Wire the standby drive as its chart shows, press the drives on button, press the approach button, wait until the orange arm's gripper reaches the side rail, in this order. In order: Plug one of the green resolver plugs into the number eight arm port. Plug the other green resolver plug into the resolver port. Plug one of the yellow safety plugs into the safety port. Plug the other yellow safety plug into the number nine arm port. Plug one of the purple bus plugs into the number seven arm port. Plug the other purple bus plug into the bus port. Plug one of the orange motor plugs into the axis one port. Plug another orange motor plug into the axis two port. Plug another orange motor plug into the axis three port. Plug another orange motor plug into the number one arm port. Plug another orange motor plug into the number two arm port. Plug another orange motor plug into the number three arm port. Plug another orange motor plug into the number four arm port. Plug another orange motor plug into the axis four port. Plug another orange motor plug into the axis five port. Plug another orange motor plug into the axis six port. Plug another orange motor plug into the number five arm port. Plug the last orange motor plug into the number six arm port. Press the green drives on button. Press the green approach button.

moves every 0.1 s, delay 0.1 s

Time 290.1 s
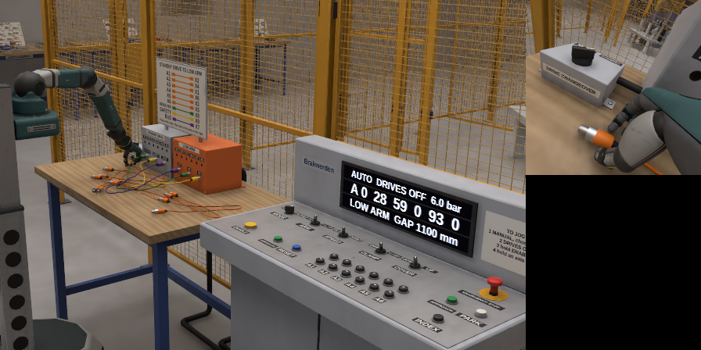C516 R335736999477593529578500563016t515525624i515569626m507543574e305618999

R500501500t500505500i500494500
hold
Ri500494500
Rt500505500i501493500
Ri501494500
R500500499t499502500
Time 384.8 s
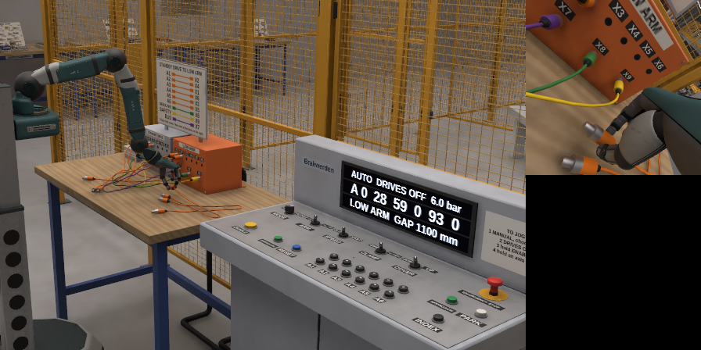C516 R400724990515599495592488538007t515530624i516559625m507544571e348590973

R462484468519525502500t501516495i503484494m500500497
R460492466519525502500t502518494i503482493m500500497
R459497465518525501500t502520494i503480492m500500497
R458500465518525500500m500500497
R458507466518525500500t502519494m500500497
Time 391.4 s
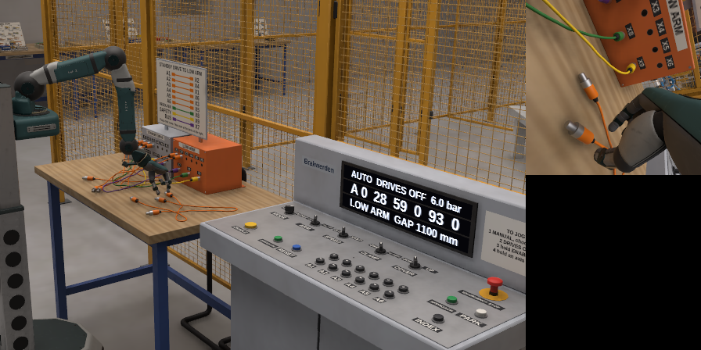C516 R394726972526591468578500563018t515524624i515570626m506544574e349589966

hold
R495512504501500500500
R492523508501499501500
R494524507
R497518503
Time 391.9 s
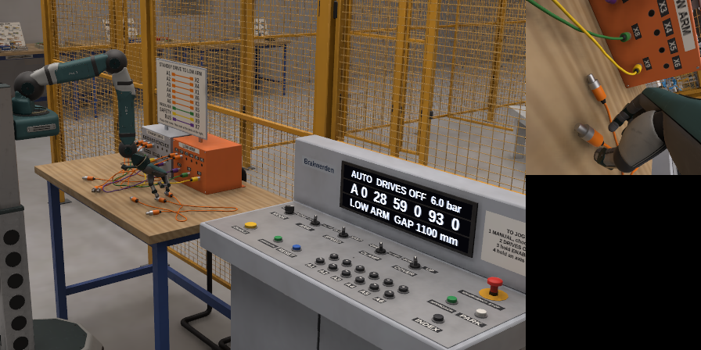C516 R392731974525592469577500564018t515524624i515570626m506544574e350594968

R498509501
hold
hold
hold
R500501500t500505500i500494500
R499501500
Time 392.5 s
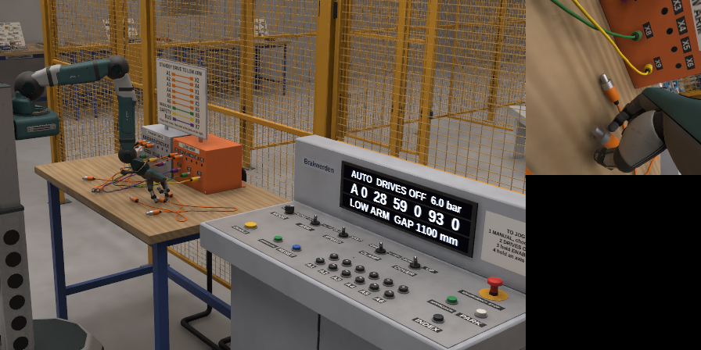C516 R391736975525592469577500564018t515524624i515570626m506544574e351598968

Rt500505500i500493500
Rt500505500i501493500
R499501500500500500500t500505500i501493500
R499502500t500505500i501492500
Rt500502499i501494498
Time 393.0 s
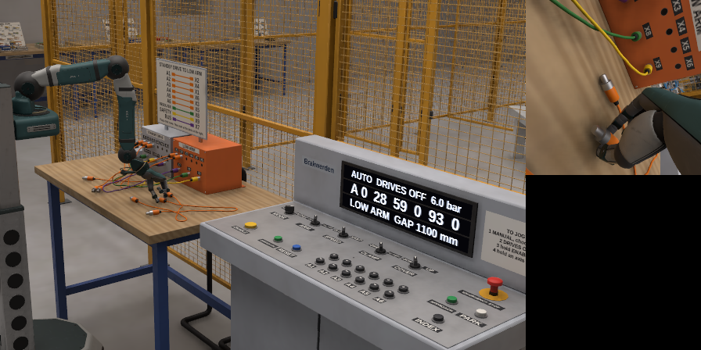C516 R391736975526592470577500564009t515530625i515564627m506544574e351598969

R500501500t501506498i502490497m500500498
R501493499500501501500t501510496i502487495m500500497
R504483498502503501500t501512496
R514473497506508502500t501508498i501493498m500500497
R525470495510514503500t500505499i500496499m500500497
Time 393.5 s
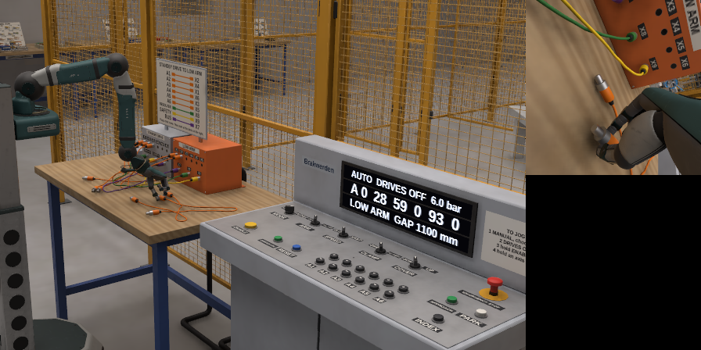C516 R392732975524592470578499562007t515530624i515561626m507544572e351595968

R537474492514520504500i501496499m500500497
R546481489516524505500m500500497
R550488488516523504500m500500497
R552493488515522503500t500506499i500494498
R551498488514521503500t500507499i500493498
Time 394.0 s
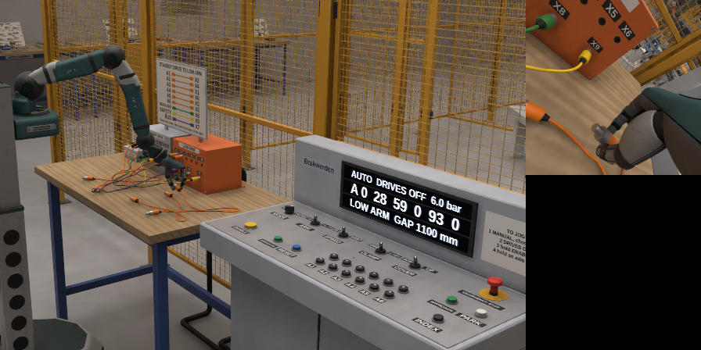C516 R412721971510599489596494529008t515530624i516562626m507544568e350588961

R550504488514521503500t500508498i501492498m500500498
R549512490514521502500t500509498i501491498m500500498
R545518495514519502500t500510497i501490497m500500497
R531520509511513501500i502489496m500501498
R517520520507507500500
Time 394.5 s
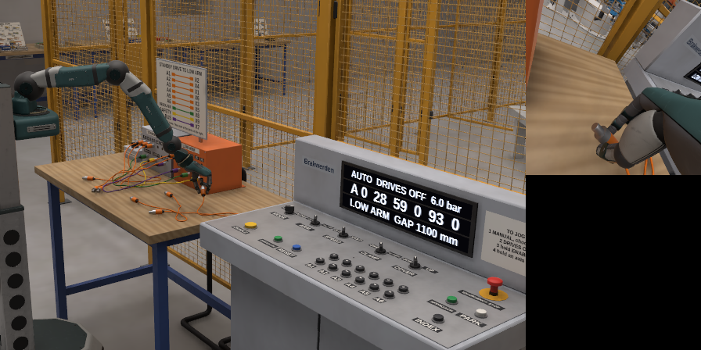C516 R438725968503599514599498489007t516531624i515562626m507544565e354604957

R507518519504502500500t500510497
R502515513m500500499
R501509506t500509498i501491498
Rt500505499i501494499
Rt500504499i501495499m500499502
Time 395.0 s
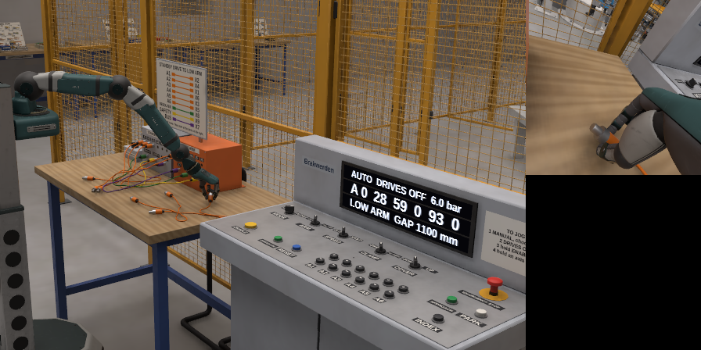C516 R443733975503598521599501483007t516531624i515561625m507545563e354617960

Rm500499503
hold
Rt500504499i501496499
Rt500502500i500499500m500500499
R500499500t500499500i500501500
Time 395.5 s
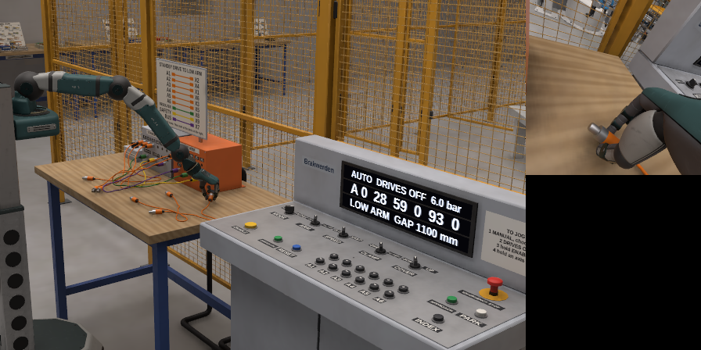C516 R443733975503598521599500483007t516530624i516561626m507544565e354617960

Rt500497500i499503500
R500498500t500495500i499505500
R500492500t500493500i500508500m500499503
R498486501t500496500m500498504
R487484505498496500500i500503499m499500507
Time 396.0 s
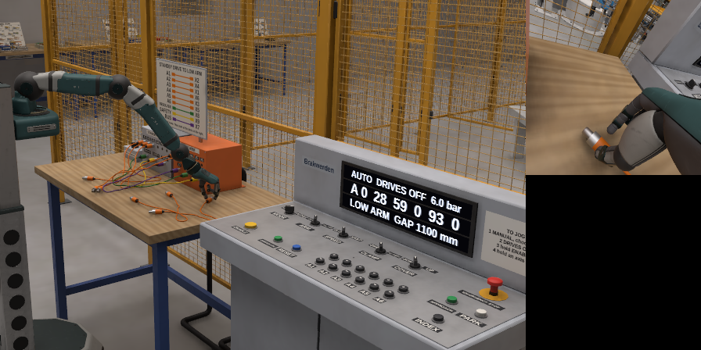C516 R443732975504598521599500483015t516526624i515567626m507544565e354615960

R474485510495491500500m499500506
R460490515492487500500m500501505
R450496518490483500500
R445499520490481500500m500501502
R444500521490480500500
